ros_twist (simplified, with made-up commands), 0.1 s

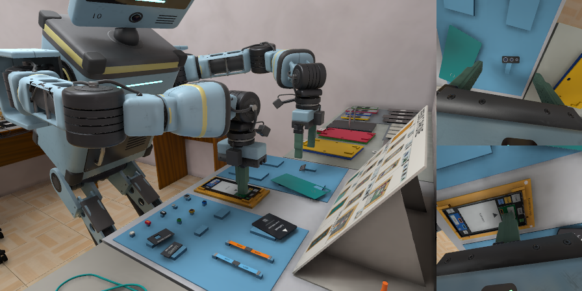R 523 -7 776, 1 0 -100, 100 0 1, 0. L 598 230 822, 0 0 -100, 0 100 0, 100. Base. Camera 855 -558 1098, -56 77 -31, 82 58 -5

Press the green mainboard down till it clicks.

right_twist: {linear: {x: -0.003, y: -0.004, z: -0.026}, angular: {x: 0.00, y: 0.00, z: 0.00}}
right_gripper: {position: 0.000}
left_twist: {linear: {x: 0.000, y: 0.000, z: 0.000}, angular: {x: 0.00, y: 0.00, z: 0.00}}
left_gripper: {position: 0.100}
cmd_vel: {linear: {x: 0.000, y: 0.000}, angular: {z: 0.00}}
